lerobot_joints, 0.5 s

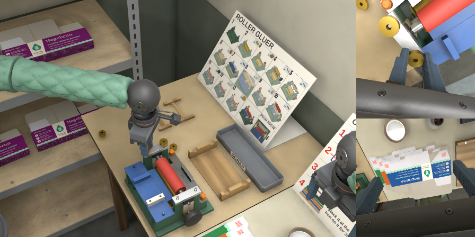R joints 98 28 -85 100 -82 97 -107, 752 2 303, 0 0 -100, 0 -100 0, 110. L joints 73 87 -75 128 87 -88 -7, 547 481 140, 0 0 -100, -75 -66 0, 22. Torso joints 629. Base. Camera 226 -247 1103, 35 59 -73, 87 -49 1
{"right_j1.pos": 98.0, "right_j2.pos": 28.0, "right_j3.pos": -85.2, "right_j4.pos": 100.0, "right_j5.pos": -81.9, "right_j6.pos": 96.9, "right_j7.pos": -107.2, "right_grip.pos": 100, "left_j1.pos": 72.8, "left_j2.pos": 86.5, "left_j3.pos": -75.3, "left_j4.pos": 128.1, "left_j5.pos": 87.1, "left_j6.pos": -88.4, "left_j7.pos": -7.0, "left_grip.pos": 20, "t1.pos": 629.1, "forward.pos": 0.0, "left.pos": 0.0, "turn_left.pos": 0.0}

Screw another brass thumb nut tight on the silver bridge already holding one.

{"right_j1.pos": 98.0, "right_j2.pos": 27.9, "right_j3.pos": -85.2, "right_j4.pos": 99.9, "right_j5.pos": -81.9, "right_j6.pos": 96.9, "right_j7.pos": -107.2, "right_grip.pos": 100, "left_j1.pos": 70.5, "left_j2.pos": 86.6, "left_j3.pos": -72.9, "left_j4.pos": 128.0, "left_j5.pos": 87.3, "left_j6.pos": -88.4, "left_j7.pos": -72.2, "left_grip.pos": 0, "t1.pos": 629.2, "forward.pos": 0.0, "left.pos": 0.0, "turn_left.pos": 0.0}
